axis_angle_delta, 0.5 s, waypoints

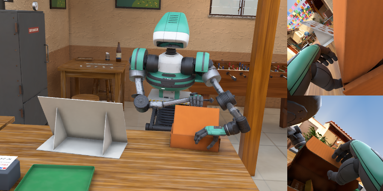R 385 214 947, 86 9 -50, 50 5 86, 33, tips 15 23 124, 21 72 126, 4 70 126, -12 72 122, -28 74 109. L 565 249 831, -4 -43 -90, 0 90 -43, 51, tips 15 -14 125, 21 -79 126, 4 -80 126, -13 -80 122, -27 -82 109. Base. Camera 2055 234 1461, -95 -19 -26, -21 98 4

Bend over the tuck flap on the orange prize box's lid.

right position: -0.9 -0.2 -1.4; rotation: -0.13 0.77 -0.63 2.2; gripper: 3.2; thumb: 0.0 0.0 0.0; index: 0.0 0.0 0.0; middle: 0.0 -0.2 -0.2; ring: 0.0 -0.1 0.0; little: 0.0 0.0 0.0
left position: 0.0 0.0 -0.1; gripper: 5.1; index: 0.0 0.0 0.0; ring: 0.0 0.0 0.0; little: 0.0 0.0 0.0
base: 0.0 0.0 0.0
